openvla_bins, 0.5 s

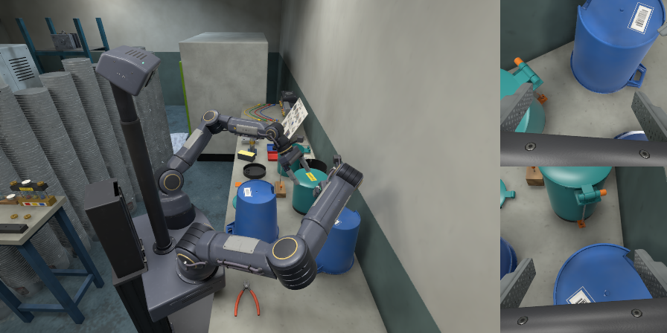R 307 100 926, 9 30 95, 99 -12 -6, 105. L 224 38 1042, 55 83 11, -56 47 -69, 105. Base. Camera 908, 0 -84 -54

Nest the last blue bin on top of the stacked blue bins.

160 199 80 122 113 144 243 166 189 89 131 146 154 243 128 128 128
